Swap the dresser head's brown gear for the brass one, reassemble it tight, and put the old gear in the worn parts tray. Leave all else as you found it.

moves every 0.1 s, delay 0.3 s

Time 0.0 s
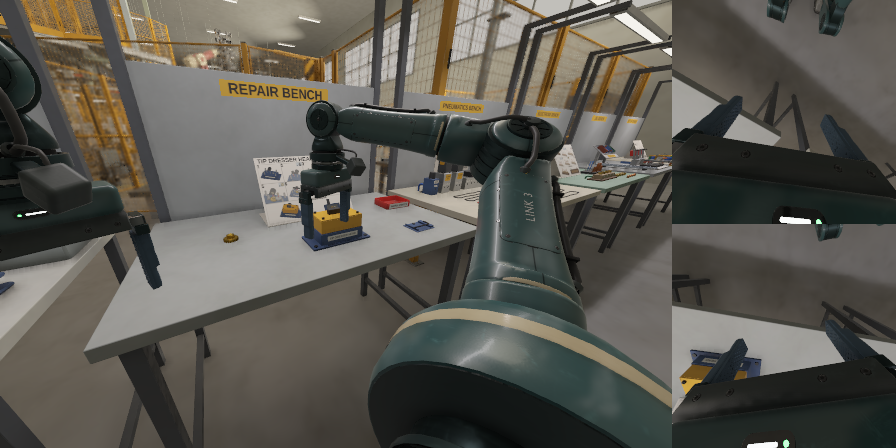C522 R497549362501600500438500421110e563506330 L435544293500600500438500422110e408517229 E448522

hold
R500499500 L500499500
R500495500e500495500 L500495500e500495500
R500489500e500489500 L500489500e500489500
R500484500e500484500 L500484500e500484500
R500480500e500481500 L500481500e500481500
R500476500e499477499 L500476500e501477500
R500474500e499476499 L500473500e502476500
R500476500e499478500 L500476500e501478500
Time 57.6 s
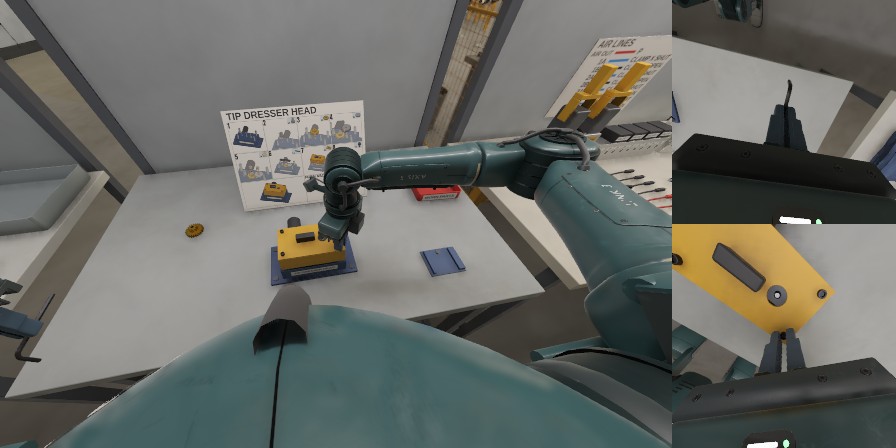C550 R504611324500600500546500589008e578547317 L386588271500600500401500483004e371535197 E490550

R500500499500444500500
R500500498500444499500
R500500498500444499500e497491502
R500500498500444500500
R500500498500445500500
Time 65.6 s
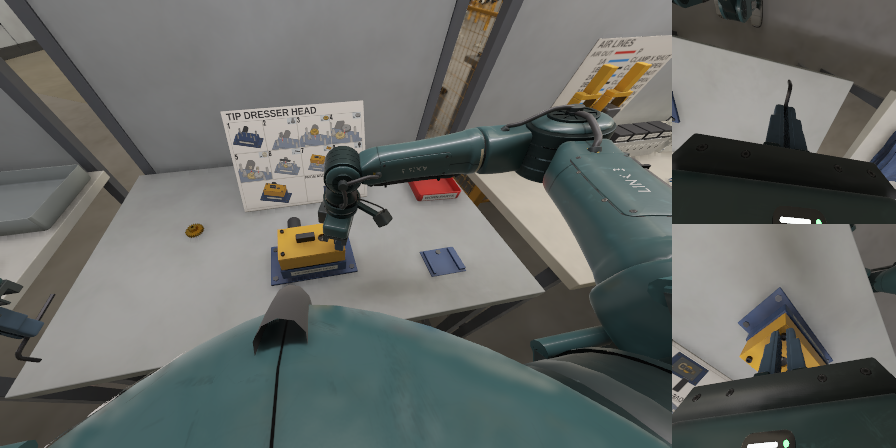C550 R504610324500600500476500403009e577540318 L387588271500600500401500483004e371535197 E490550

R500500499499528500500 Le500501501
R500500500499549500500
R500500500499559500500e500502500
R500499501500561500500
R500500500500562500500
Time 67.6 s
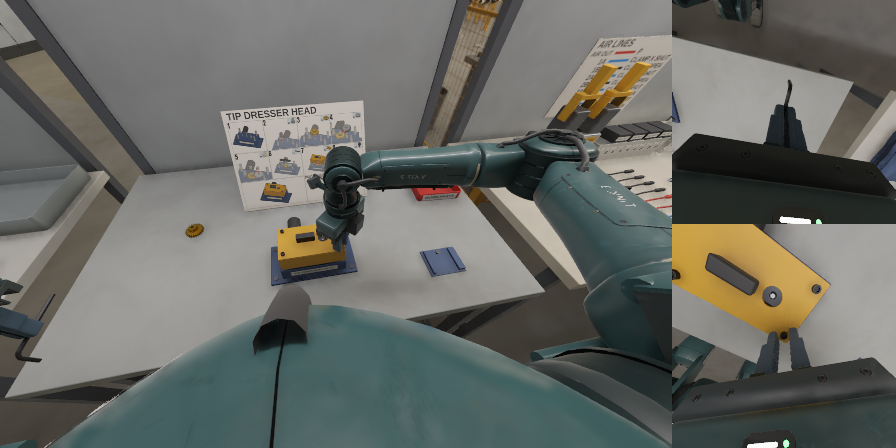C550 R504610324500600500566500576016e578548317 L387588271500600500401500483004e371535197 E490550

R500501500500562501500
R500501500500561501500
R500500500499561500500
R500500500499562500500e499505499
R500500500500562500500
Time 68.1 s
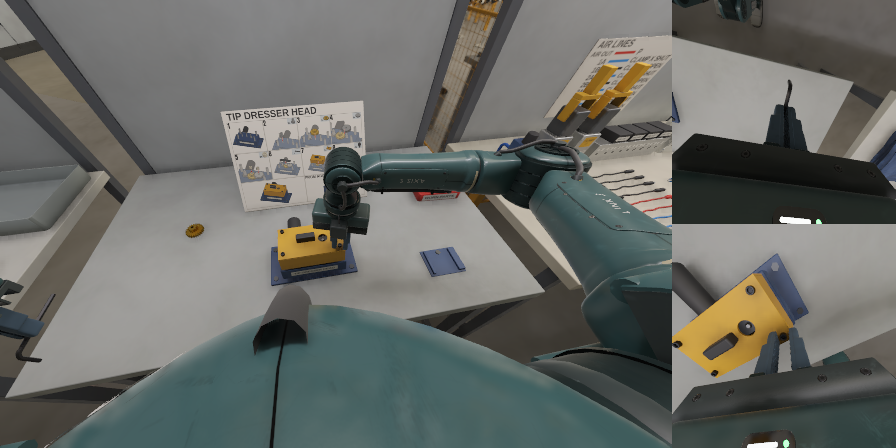C550 R504611324500600500597500475016e578551316 L387588271500600500401500483004e371535197 E490550

R500500500500557500484
R500500500499537500500
hold
R501500499500502500500
R501500499500496500500
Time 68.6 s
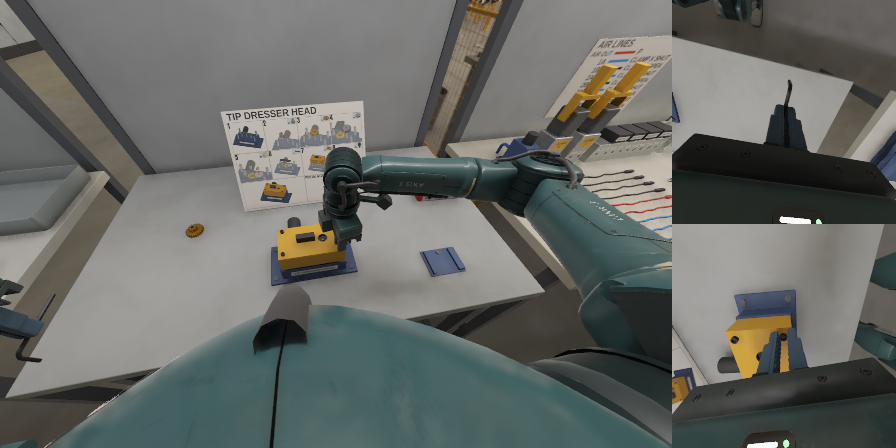C550 R504611324500600500526500403009e578555315 L387588271500600500401500483004e371535197 E490550

R501500499500475500500
R501500499500452499500
R501500499500440499500
R501500499500438499500
R501500499500437500500
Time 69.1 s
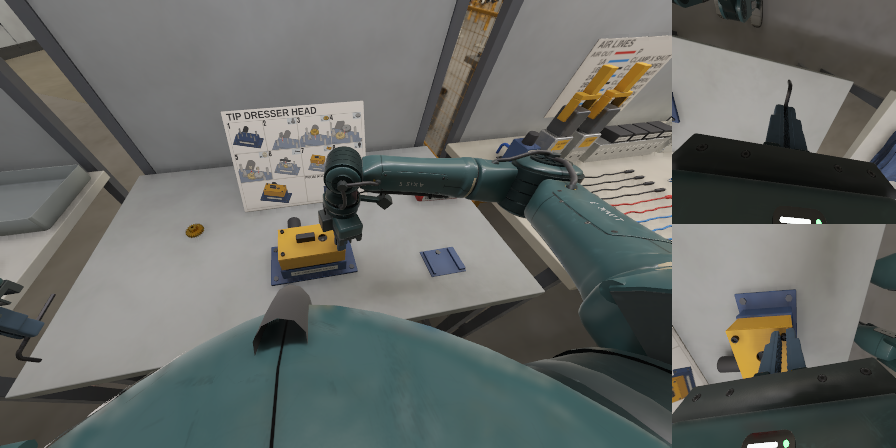C550 R504611324500600500542500409009e579555315 L387588271500600500401500483004e371535197 E490550

R501500499500437500500e499488503
R501500498501437500500
R501500498501437500500
R501500498500437499500
R501500498500437499500
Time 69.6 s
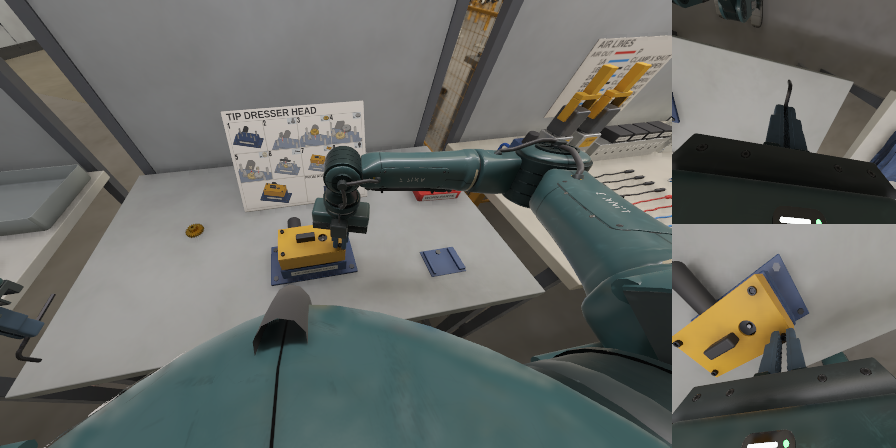C550 R504610324500600500599500487009e578551316 L387588271500600500401500483004e371535197 E490550

R501500498500437499500
R501500498500437499500
R501500499500437499500
R502500499500437499500
R502500499500437499500
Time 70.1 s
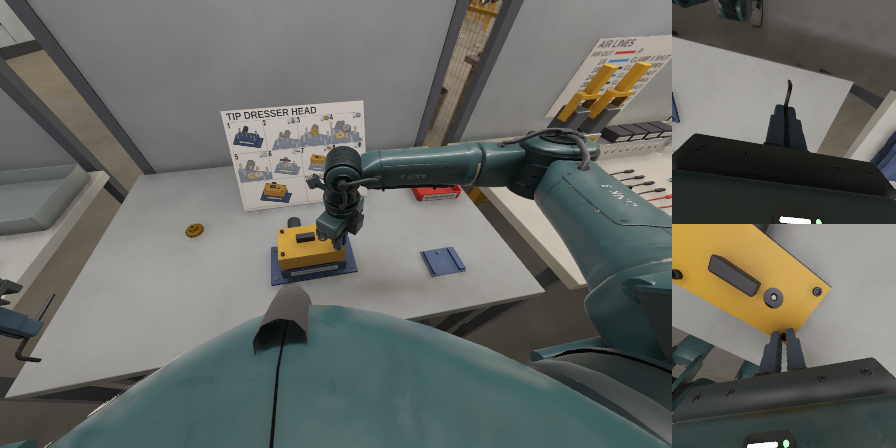C550 R503610324499600500555500583009e578547316 L387588271500600500401500483004e371535197 E490550

R502500499500437499500e500492501
R501500499500437500500
R501500499500437500500
R501500499501438499500
R501500499501437499500
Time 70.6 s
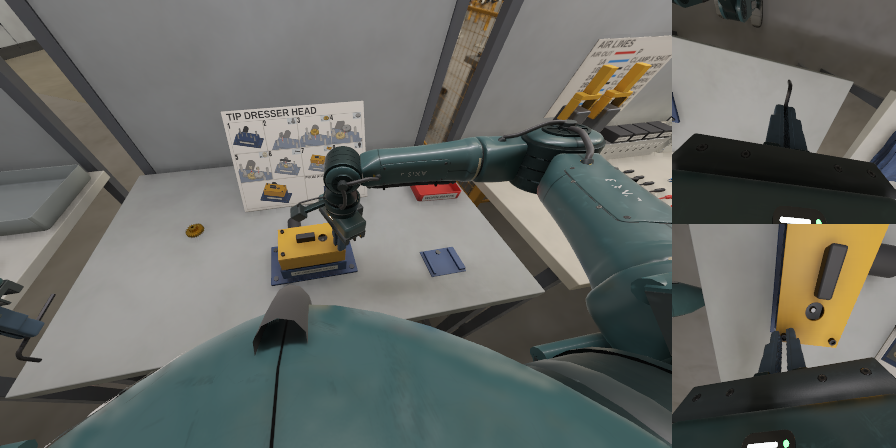C550 R504611324500600500439500579009e578545317 L387588271500600500401500483004e371535197 E490550

R501500499500437500500
R501500499500437500500
R501500499500438499500e499493501
R501500499500438499500
R501500499500438499500
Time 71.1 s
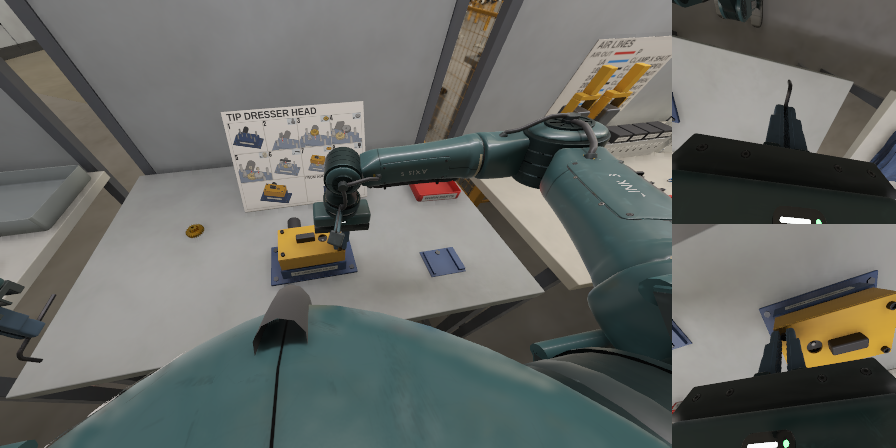C550 R504611324499600500402499479009e578542317 L387589271500600500401500483004e371535197 E490550

R501500499500442499500
R500500499500462500500
R500500499500485500500
hold
hold
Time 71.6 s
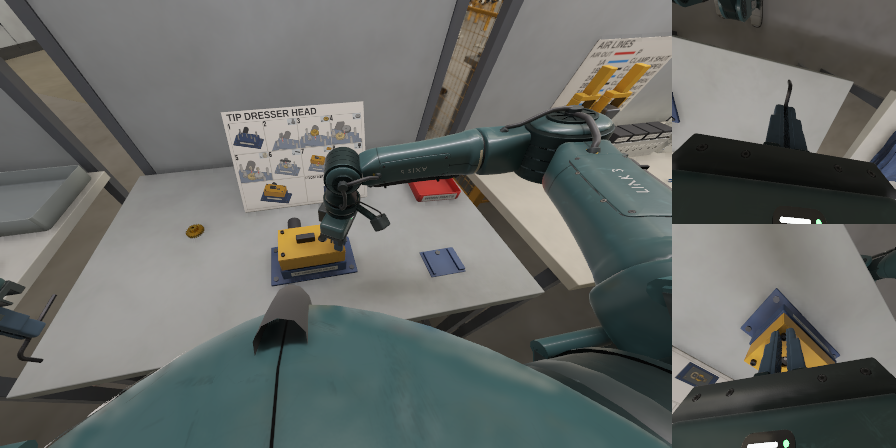C550 R504611324500600500471500404009e577540318 L387589271500600500401500483004e371535197 E490550

R500500499500502500510
R500500499500507500507
R500500500500527500500
R500500500500548500500e501501500
R500500500500560500500
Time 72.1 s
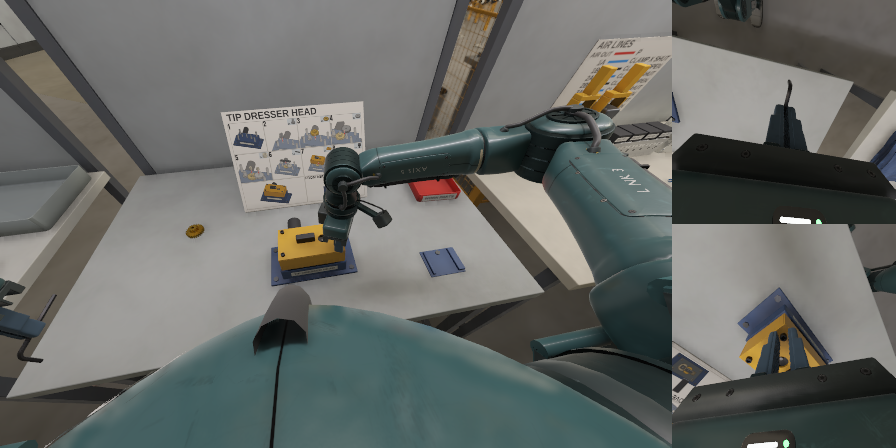C550 R504611324500600500474500403017e577540318 L387589271500600500401500483004e371535197 E490550

R500500500500562500500
R500500500499561500500
R500500500499561500500
R500500500500562500500
R500500500500562500500e502503499
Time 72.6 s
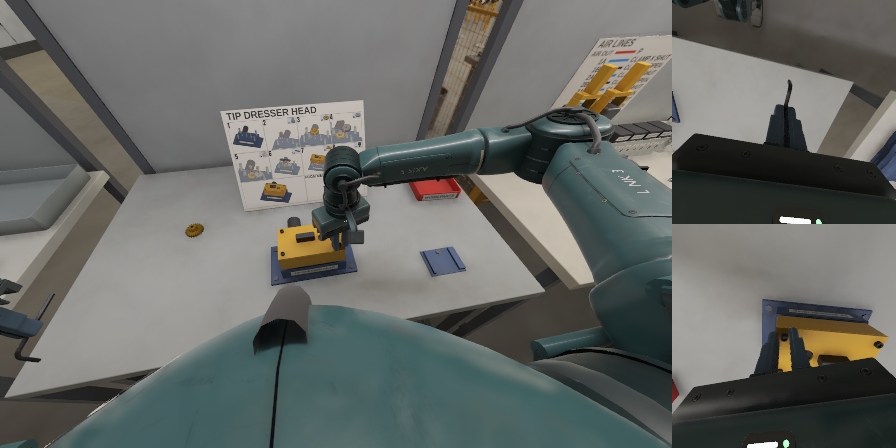C550 R504610324500600500408500461016e577541318 L387588271500600500401500483004e371535197 E490550

R500500500500561501500
R500500501500561500500
R500501500499562500500
R500500500500561500500e500502500
R501500500500561500500
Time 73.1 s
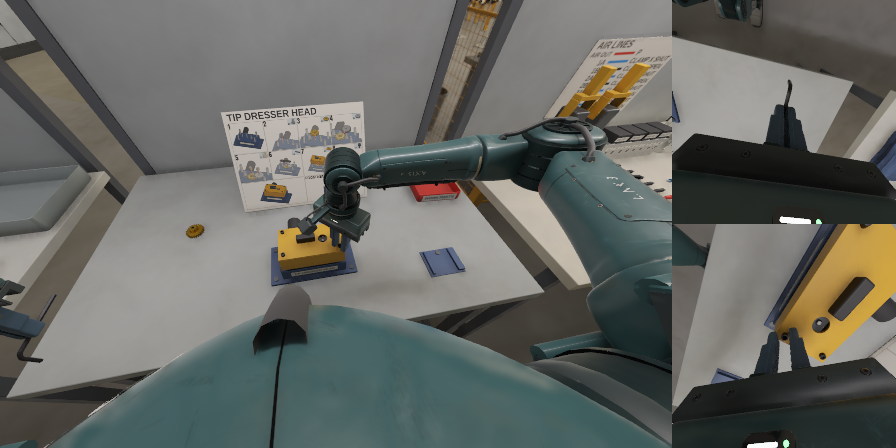C550 R504611324500600500418500557016e578544317 L386589271500600500401500483004e371535197 E490550

R500500500500561500500
R500500500500561500500
R500500500500562500500
R500501500500562500500
R500500500500562501500
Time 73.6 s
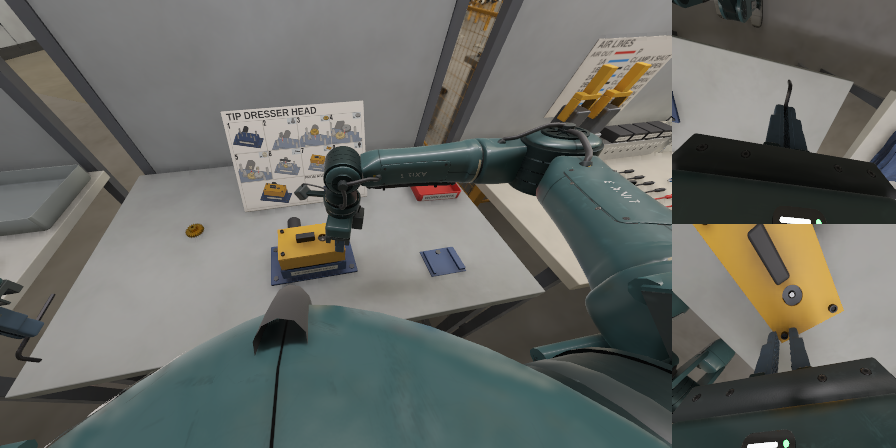C550 R504610324500600500526500597016e578546317 L387588271500600500401500483004e371535197 E490550

R500500500500561501500
R500500500500561500500
R500501500499561500500e500505499
R500500500499561500500
R500500500500562500500
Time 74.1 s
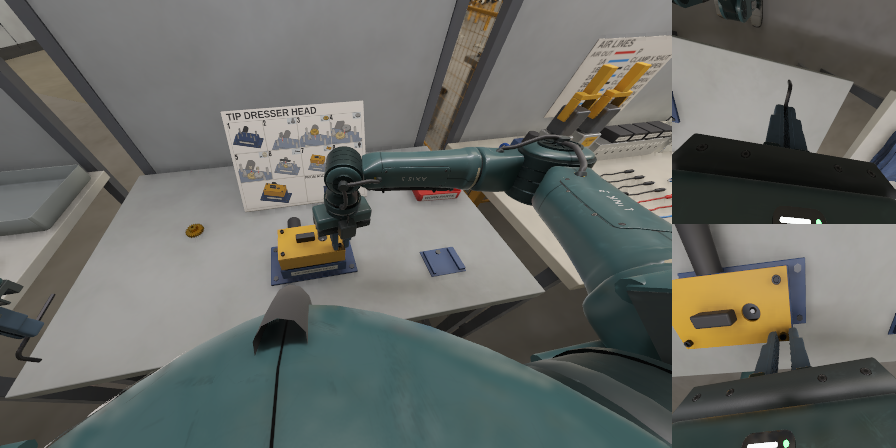C550 R504610324500600500598500520016e579550316 L387588271500600500401500483004e371535197 E490550

R500500500500562500500
R500500500500562500500
R500501500499557500485
R500501500500536500500
R500500500500514500500
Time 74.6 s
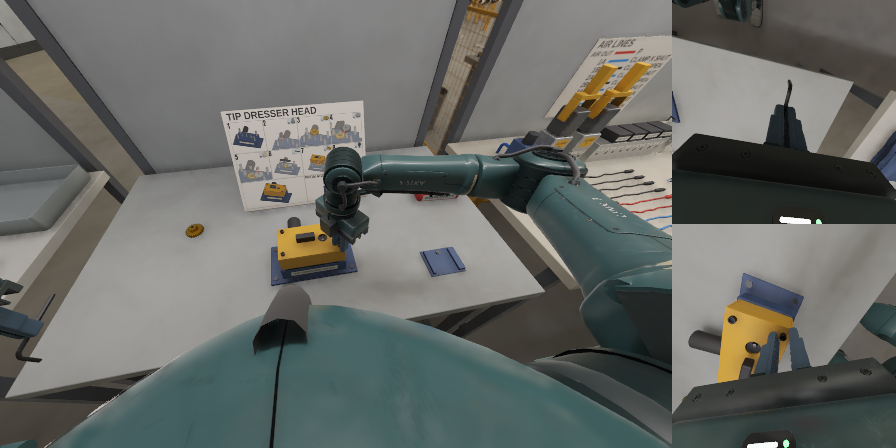C550 R504610324500600500560500420016e578554315 L387588271500600500401500483004e371535197 E490550

hold
R501500499499496500500
R501500499500475500500e501492502
R501500499500452500500
R501500499500440499500
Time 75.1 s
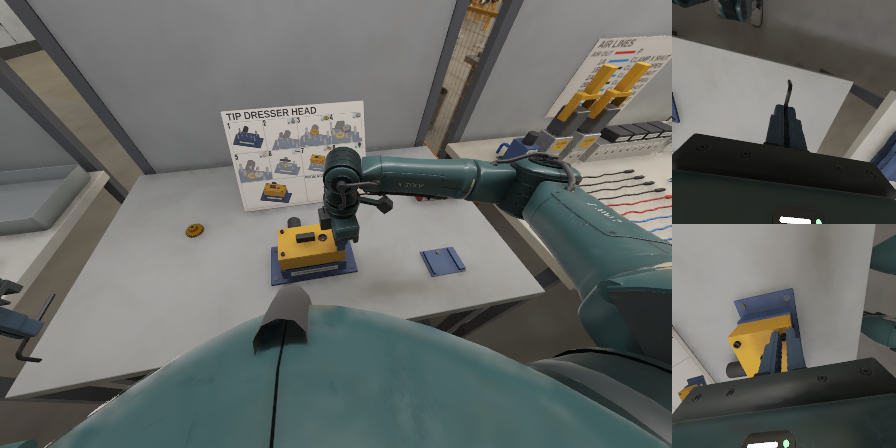C550 R504611324500600500521500402009e578556314 L387588271500600500401500483004e371535197 E490550

R501500499500437499500
R501500499500437499500
R501500499500437500500
R501500499500437500500
R501500499501437500500
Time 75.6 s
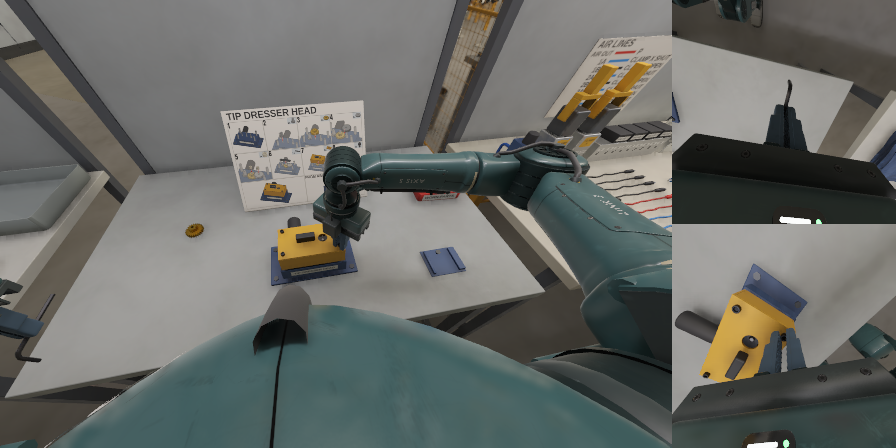C550 R504610324500600500589500455009e578552315 L387588271500600500401500483004e371535197 E490550

R501500499501437500500
R501500499500437499500e499491502
R501500499500437499500
R501500499500437499500
R501500499500437500500
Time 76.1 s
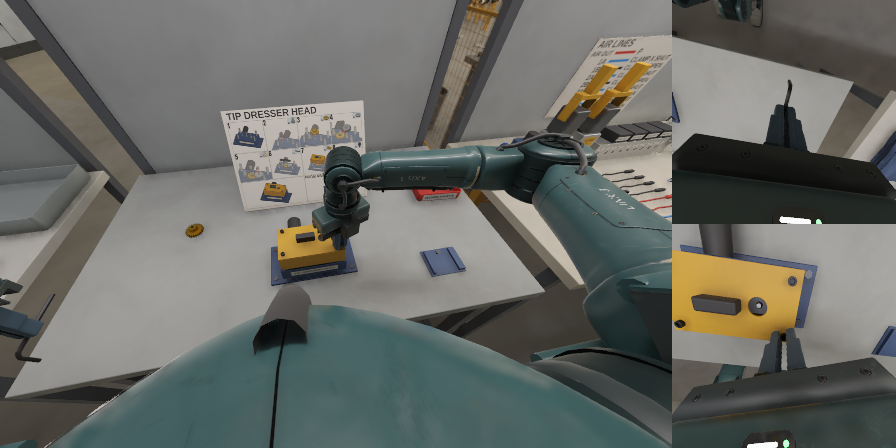C550 R503610324499600500579500561009e578549316 L387588271500600500401500483004e371535197 E490550

R501500499500437500500
R501500499501437500500e501492501
R501500499501437499500
R501500499500438499500
R501500499500438499500
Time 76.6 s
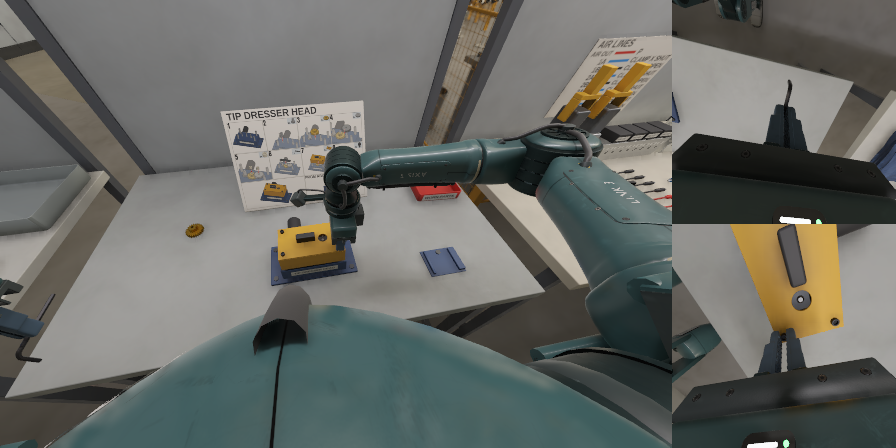C550 R503610324499600500490500600009e578546317 L387588271500600500401500483004e371535197 E490550

R501500499500438500500
R501500499500438500500
R501499499500437499500
R501499499501437499500e499492501
R501498499500438500500
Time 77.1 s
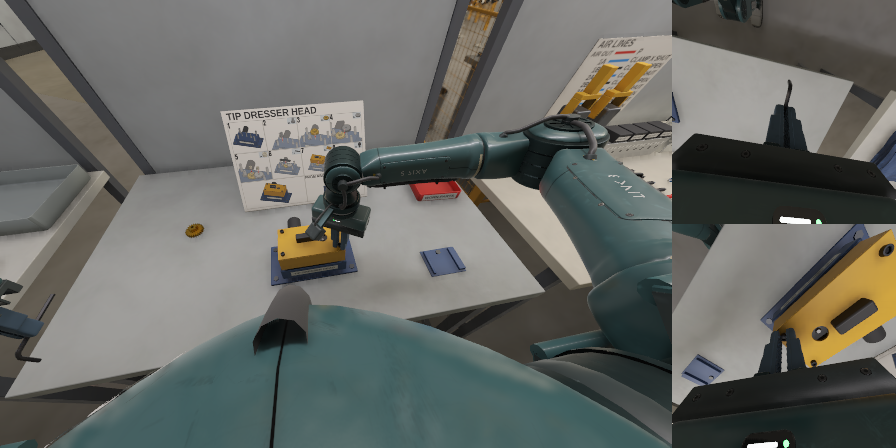C550 R504610324500600500406500534009e578543317 L387588271500600500401500483004e371535197 E490550

R501498499500438500500
R501497499500438499500
R501497499501442499500
R501497499500463500500
R500499499500486500500
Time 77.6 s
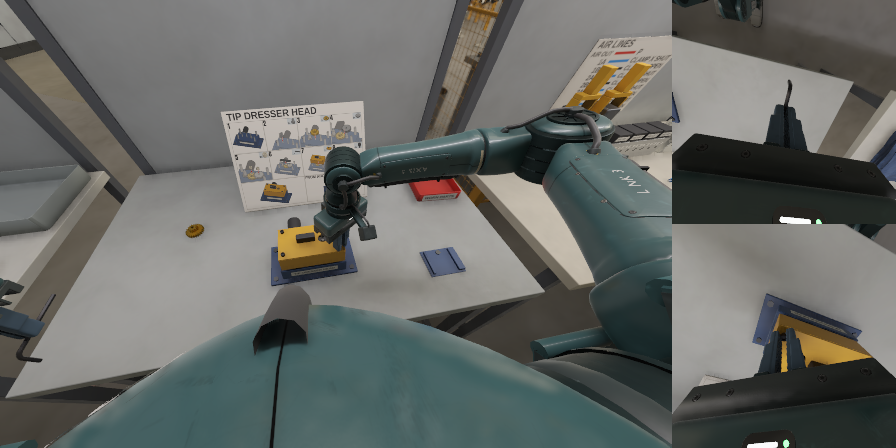C550 R504611324500600500437499422009e577541318 L387588271500600500401500483004e371535197 E490550

hold
hold
R500495500500500500500
R500491500500504500500
R500488501500525500500
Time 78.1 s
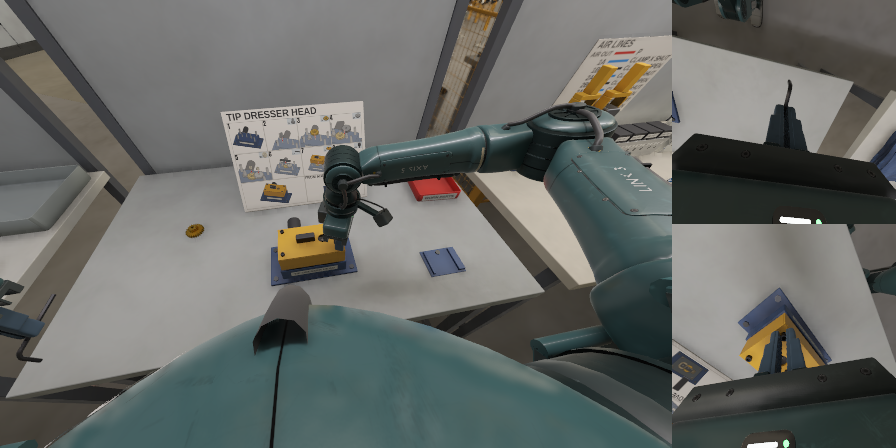C550 R504610324500600500476500403009e577539318 L387588271500600500401500483004e371535197 E490550

R500489497500547500500e502493500
R499493482499555500500
R497498465499553500500
R496499457500551500500
R496499456500552500500
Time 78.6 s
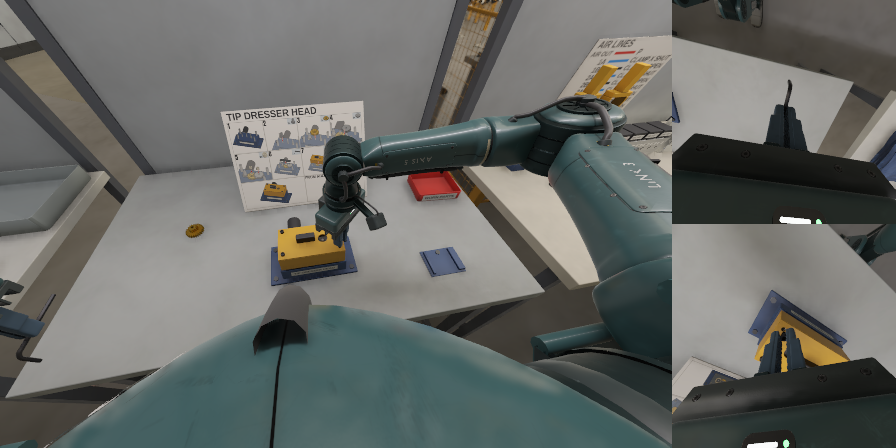C550 R504605322500600500437500423009e578537318 L387588271500600500401500483004e371535197 E490550

R496502459499553500500
R497510465499555500500
R498519474499558501500
R499530486499560501500
R499539495500561500500e498530496
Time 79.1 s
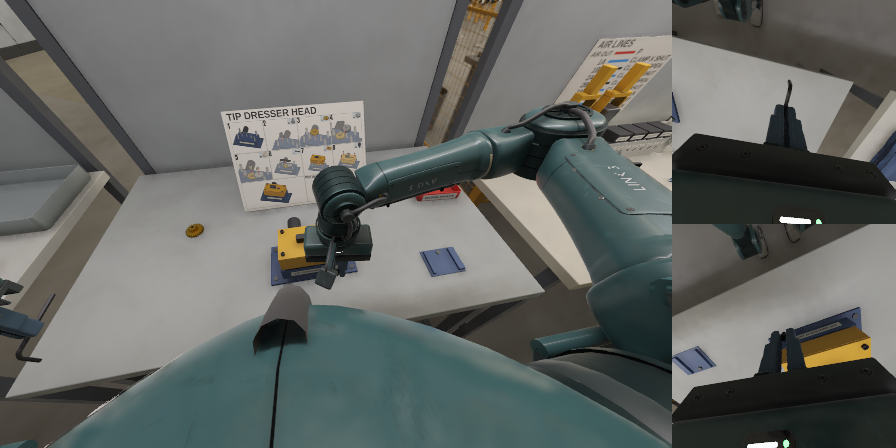C550 R502605301500600500400500506009e575539319 L387588271500600500401500483004e371535197 E490550

R500543500500562500500e499532493
R500541501500562500500
R500535500500562501500
R500528500500556501500
R500517500500534500500
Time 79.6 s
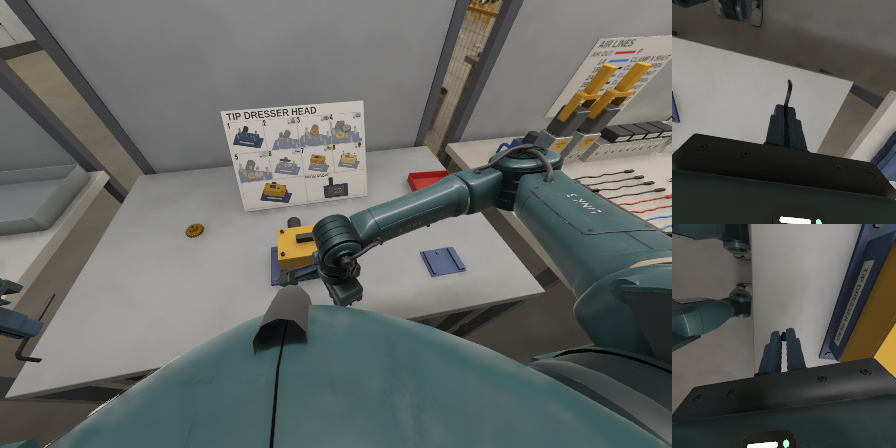C550 R501623296500600500460501592009e572553317 L387588271500600500401500483004e371535197 E490550

R500509501500513500500
hold
R500502500
hold
hold
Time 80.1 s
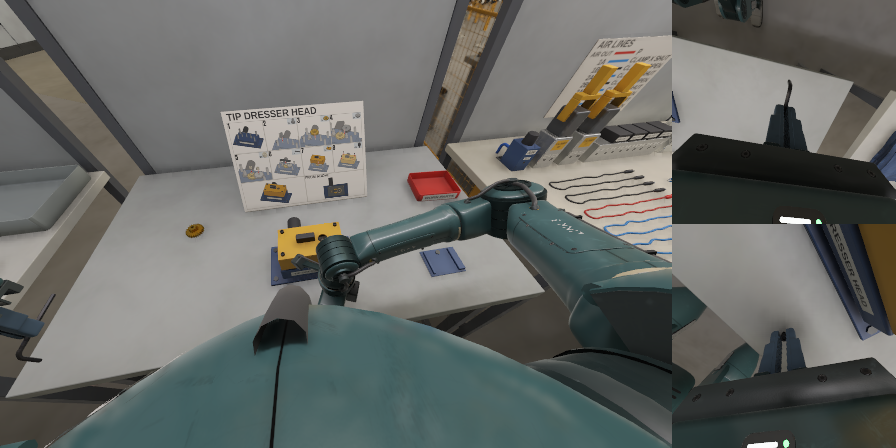C550 R501633296500600500523501597009e574566312 L386588271500600500401500483004e371535197 E490550

R500501500
R500500500500500500511
hold
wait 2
R500497500
R500483500
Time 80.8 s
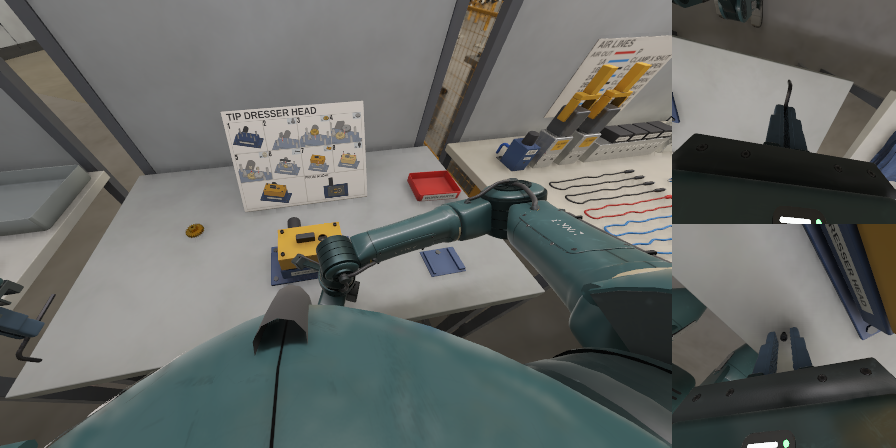C550 R501633296500600500524500597020e574566312 L387588271500600500401500483004e371535197 E490550

R500467500
R501460500500505500500
R501459500500511499503
R500460501500514499500
R500462503500514500500
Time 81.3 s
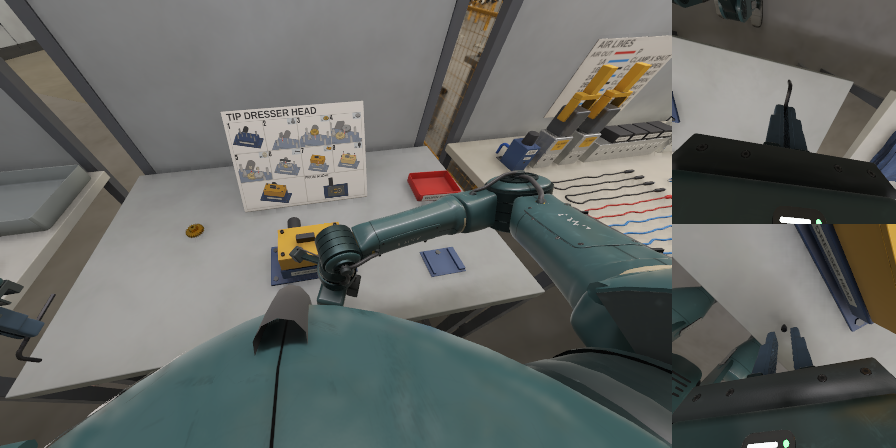C550 R501624296499600500524500597020e574563313 L387588271500600500401500483004e371535197 E490550

R500470513500513500500
R500480526499513500500
R499490540499514500500
R499497550500514500500e504491501
R499499554500514500500
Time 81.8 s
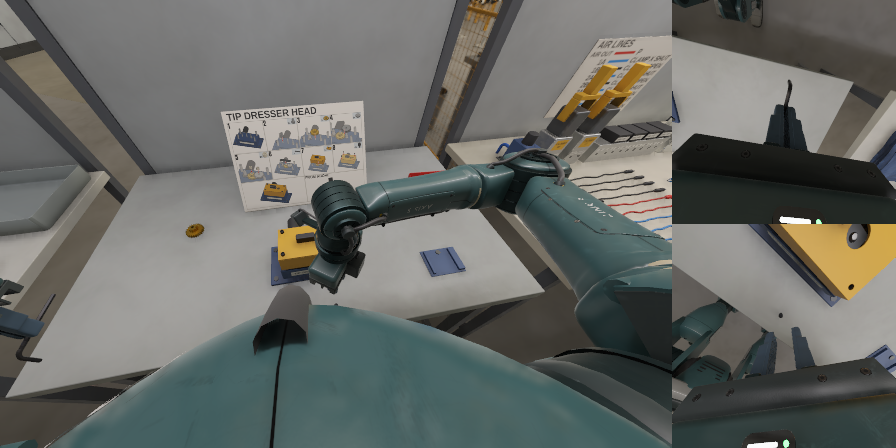C550 R501606300500600500547500588023e575555316 L387588271500600500401500483004e371535197 E490550

R500500554500514500500
R499500554501513500500
R499501552501513500500
R499506539501514500500
R499511524500513500500
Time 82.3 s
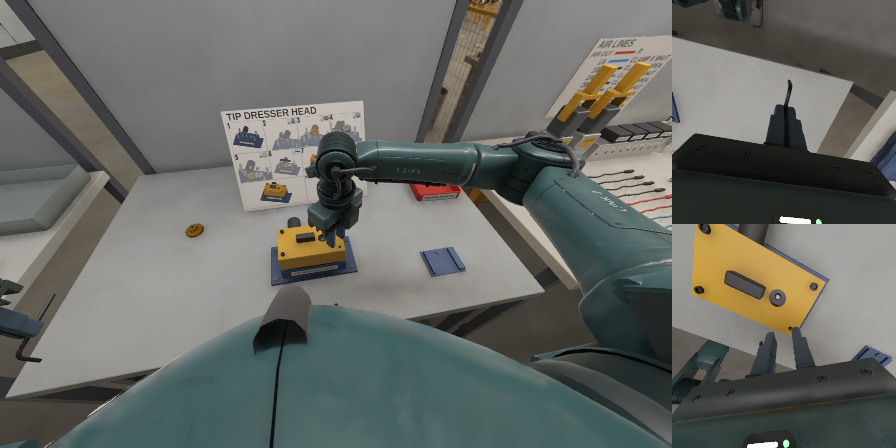C550 R501604326500600499568501573023e576551317 L387588271500600500401500483004e371535197 E490550

R500510510500508500500
R500504503501503500500
hold
hold
hold
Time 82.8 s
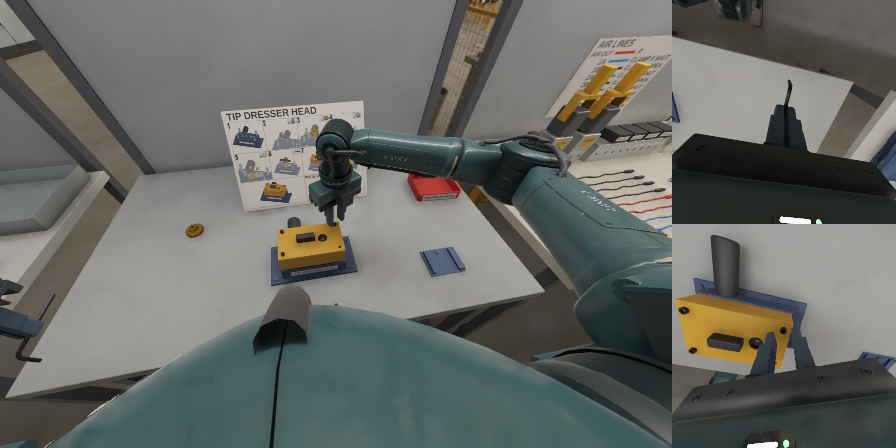C550 R501607340500600499581501559023e572551317 L387588271500600500401500483004e371535197 E490550

R499507500500500500495
R499512500
R500510500
R500504500500500500482
hold
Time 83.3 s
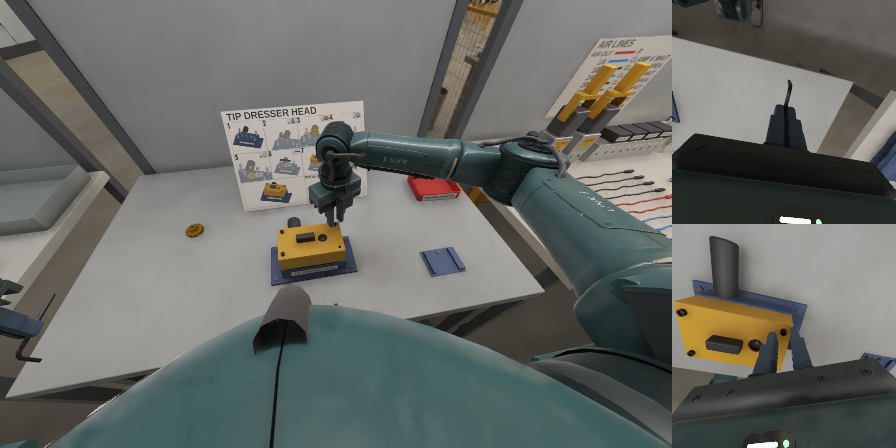C550 R501608341500600500581500558018e572552317 L387588271500600500401500483004e371535197 E490550

hold
hold
R500500500500496500500
R500500500500478500500
R500500500500458500500
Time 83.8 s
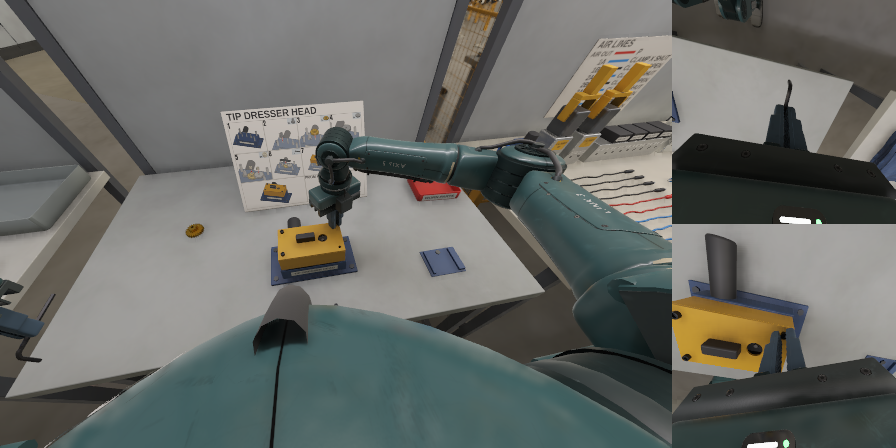C550 R501611340500600500581500558008e572553317 L387588271500600500401500483004e371535197 E490550

R500500500500447500500
R500500500500445500500
R500500499501445500500
R500500499501444500500
R499500499500444500500
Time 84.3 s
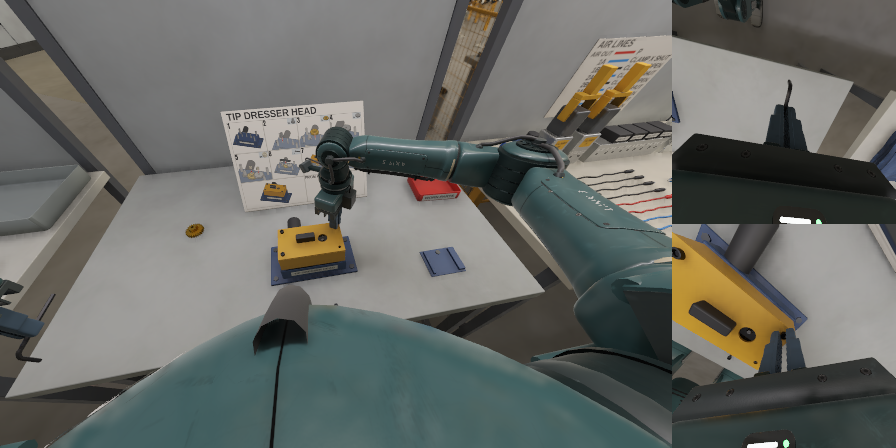C550 R501611341500600500542500591008e572551317 L387588271500600500401500483004e371535197 E490550

R499500499500445500500
R500500499500445500500
R500500498500444500500
R500500498500444499500
R500500498500444499500
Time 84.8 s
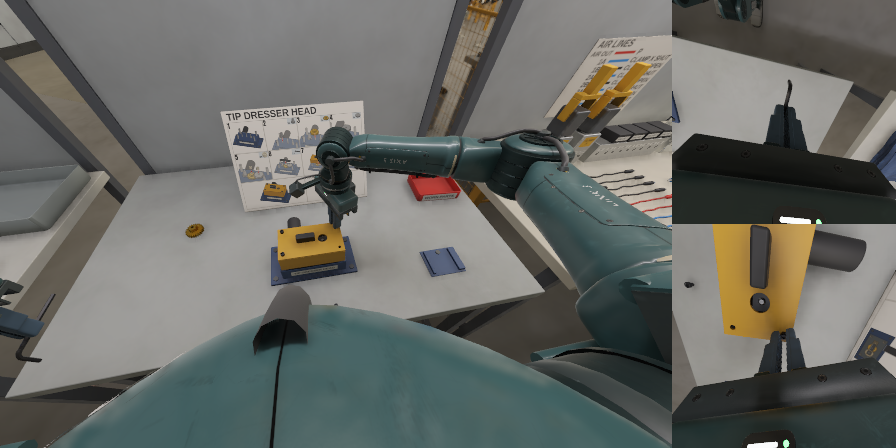C550 R501611341500600500438500579008e572549318 L386588271500600500401500483004e371535197 E490550

R500500498500445499500
R500500498500445500500
R500500498500444499500
R501500498500444499500
R501500498499445499500
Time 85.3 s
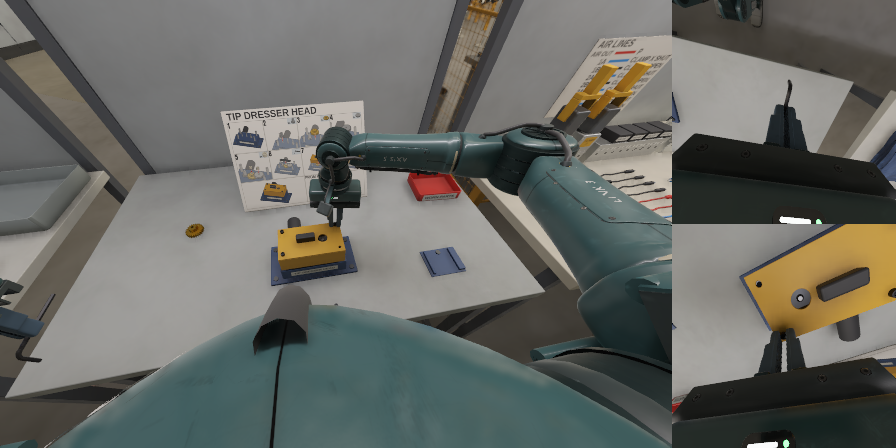C550 R500611341500600501400500500008e572547318 L387588271500600500401500483004e371535197 E490550

R501500498499449499500
R501500498500467499500
hold
hold
R501500498499500500500
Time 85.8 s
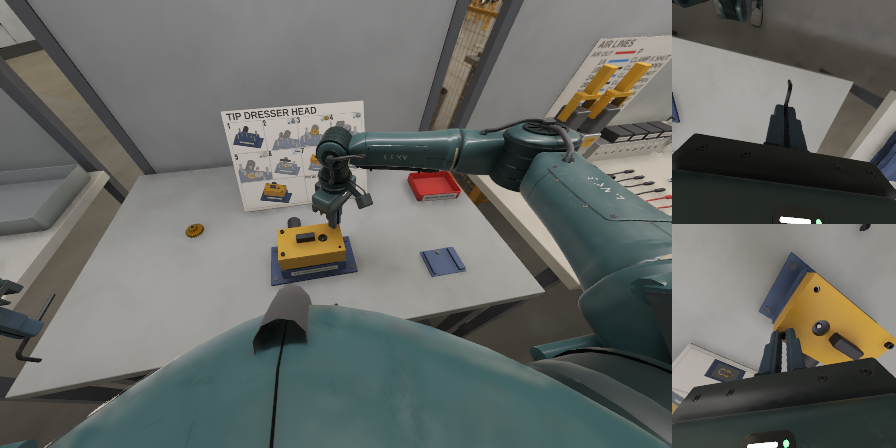C550 R500611341499600500451500413008e572545318 L387588271500600500401500483004e371535197 E490550

hold
hold
R501500498499502499510
R501500498499508499508
R501500500500528500500
R500500501500549500500
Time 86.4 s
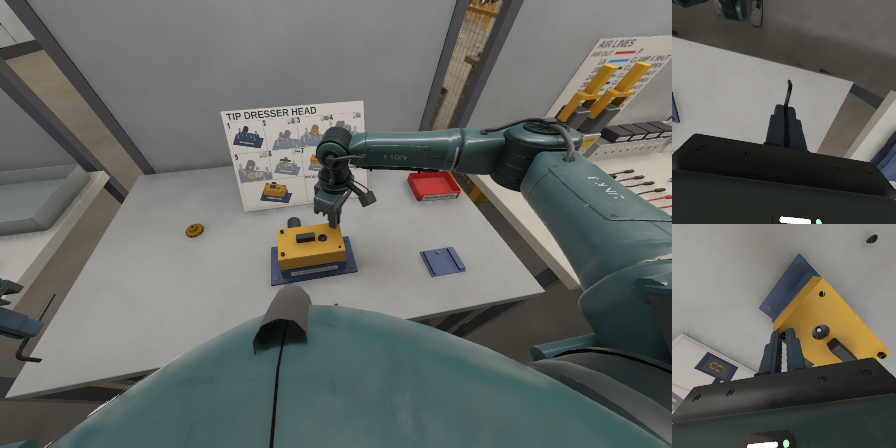C550 R500611341499600500455500411009e572545318 L387588271500600500401500483004e371535197 E490550

R500500500499559500500
R500500500500561500500
R500500500500561500500
R500500500500562500500
R500500500500562501500e500501500
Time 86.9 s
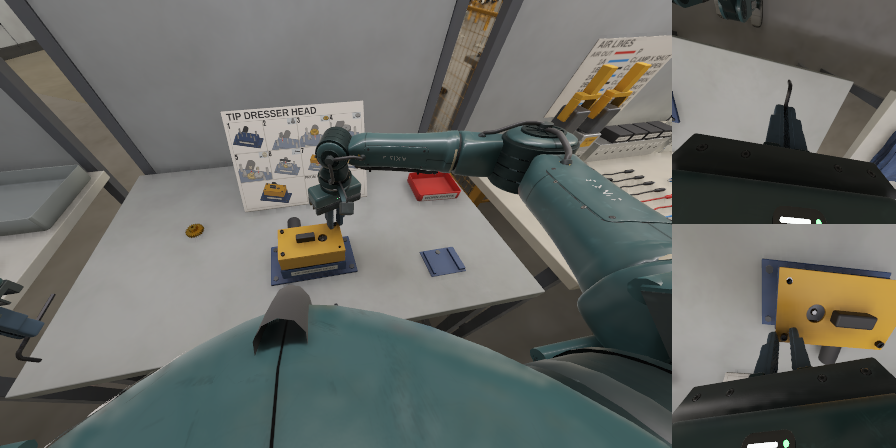C550 R500611340500600500408500461016e572546318 L387588271500600500401500483004e371535197 E490550

R500500500500561501500
R500500500499561500500
R500500500499561500500
R500500500500561500500
R500500500500562500500
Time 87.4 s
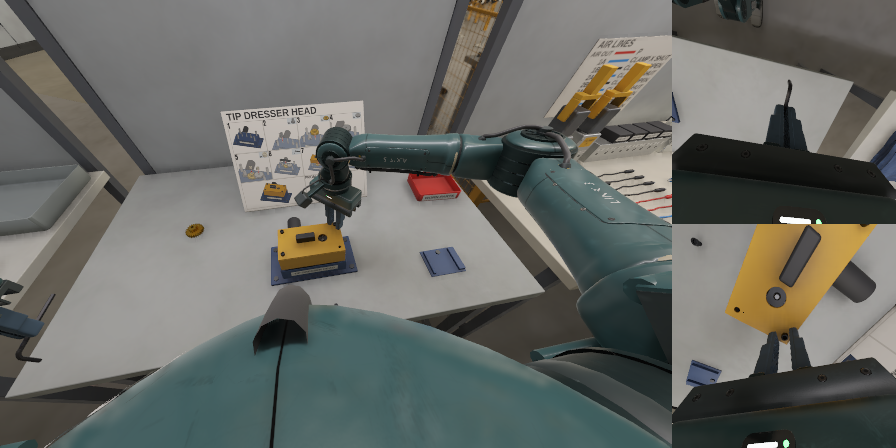C550 R501611340500600500425500566016e572547318 L387588271500600500401500483004e371535197 E490550

R500500500500561500500
R500501500500561500500
R500501500500561500500
R500500500500561500500
R500500500500562500500
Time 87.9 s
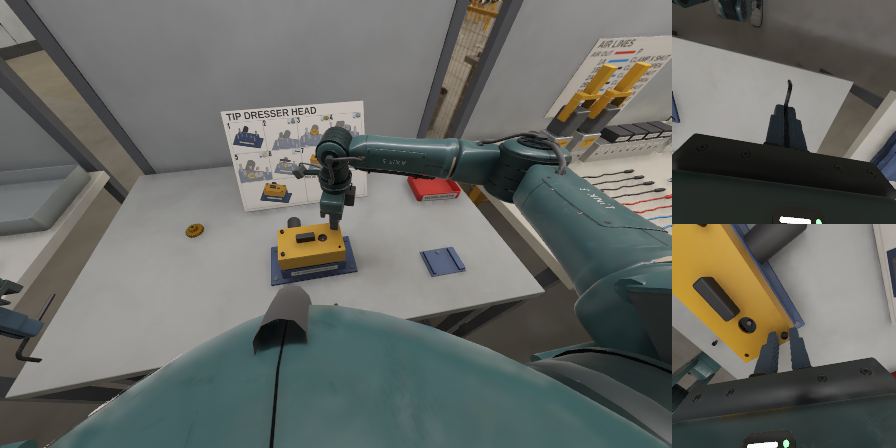C550 R501611340500600500526500596016e572550318 L387588271500600500401500483004e371535197 E490550

R500500500500562501500
R500500500500562501500
R500500500499561500500
R500501500499561500500
R500500500500561500500
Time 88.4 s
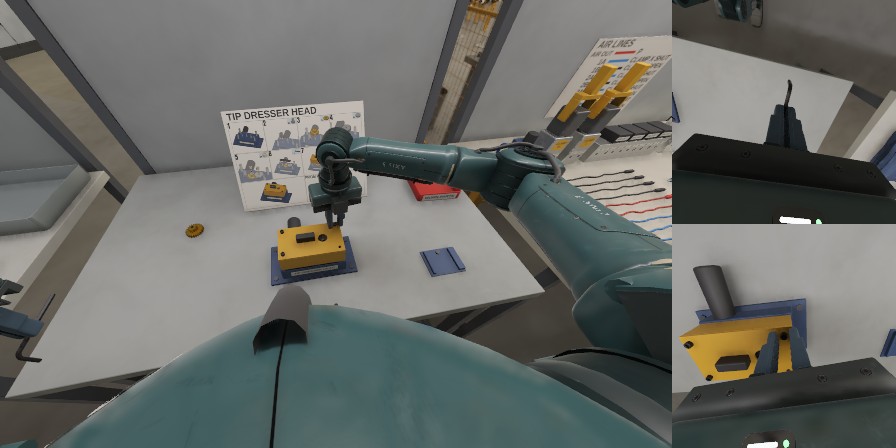C550 R500611340500600500596500530016e572554317 L387588271500600500401500483004e371535197 E490550

R501500500500561500500
R500500500499562500500
R500500500499562500500
R500500500499557500484
R500500500500537500500
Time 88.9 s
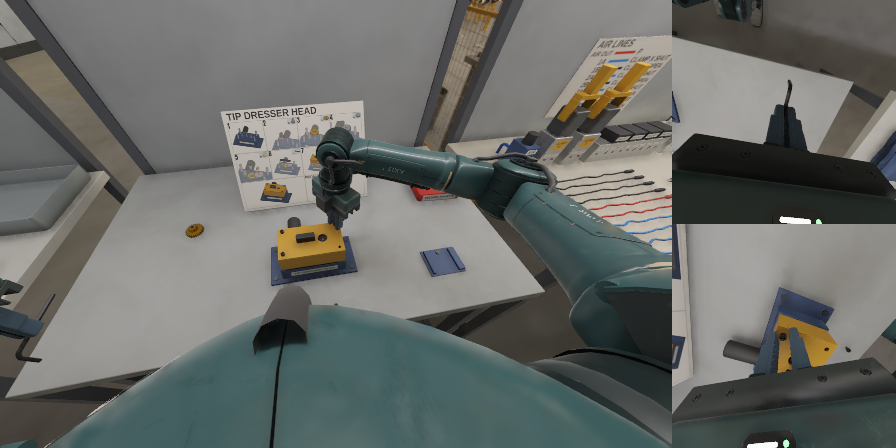C550 R501611341500600500561500420016e572558316 L387588271500600500401500483004e371535197 E490550

hold
hold
R500500499500496500500
R500500499500475500500
R500500499500452500500
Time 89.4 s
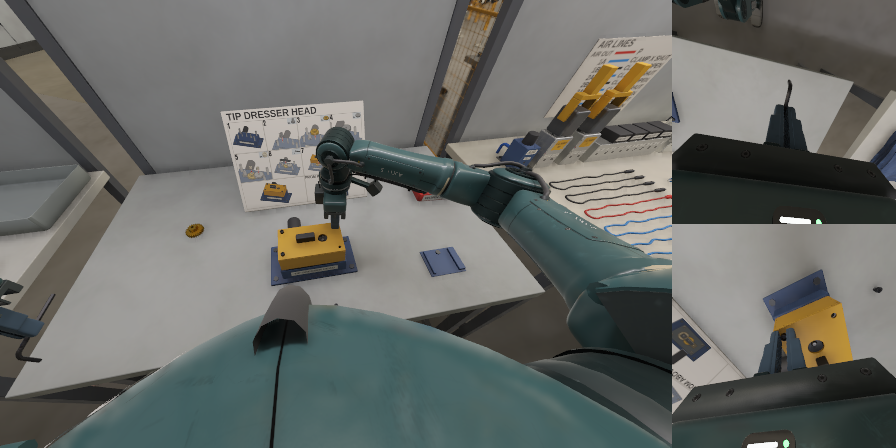C550 R501611340500600500498500400009e571561315 L387588271500600500401500483004e371535197 E490550

R500500499500440500500
R500500499501437500500
R500500499501436500500
R500500499500436500500
R500500498500437499500
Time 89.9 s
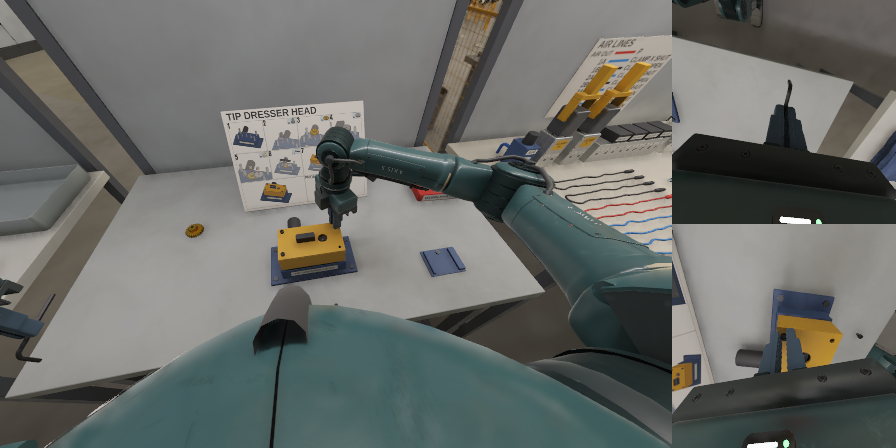C550 R501611341500600500551500414009e571559315 L387588271500600500401500483004e371535197 E490550

R500500498500437499500
R500500498500437500500
R501500498500437500500
R501500498500437500500
R501500498500437499500
